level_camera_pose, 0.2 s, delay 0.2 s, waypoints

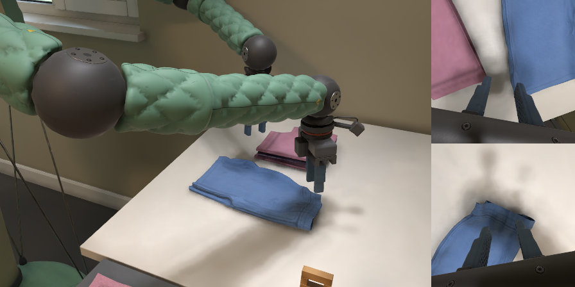R 227 527 795, 7 100 -3, 15 -4 -99, 38. L 107 503 1019, -2 100 -8, -87 -5 -49, 36. Base. Camera 622, 0 47 88, 100 0 0
R557632449507600497515496401038 L527626505498600492413495451036 B500500500

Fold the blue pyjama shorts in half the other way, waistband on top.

R554631443511599505542500409043 L537625497502599488402499478040
